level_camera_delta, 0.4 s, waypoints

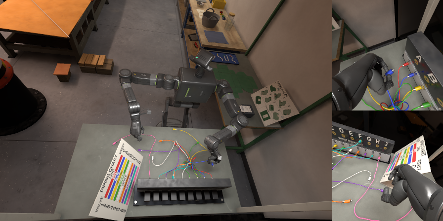R -17 1003 461, 36 93 -5, -14 0 -99, 14, tips 18 27 106, 17 68 107, 7 43 74, -10 40 66, -21 40 59. L 484 1042 300, -19 91 -37, -97 -24 -9, 2, tips 20 -33 107, 19 -56 109, 6 -45 63, -10 -43 56, -22 -42 51. Base. Camera 2057, 12 81 57, 99 -15 0

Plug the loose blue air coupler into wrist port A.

R500500500500500500500i500500500m500500500r500500500l500500500 L509502495500497500498t500482489i503515490m500500500r500500500l500500500 B500500500
